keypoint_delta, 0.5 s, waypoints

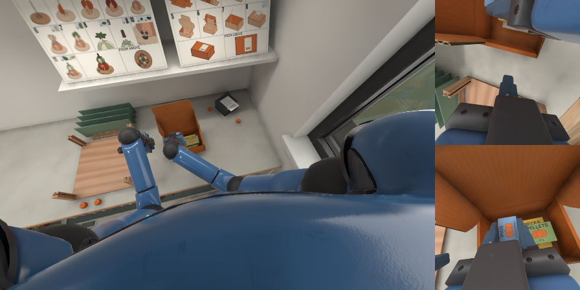R -235 715 415, -19 68 71, 97 0 26, 41. L -359 709 339, -7 97 25, 28 26 -93, 0. Base. Camera 830, 0 89 45, 100 0 0

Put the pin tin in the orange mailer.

R498502501500499500491499501 L501500500 B500500500
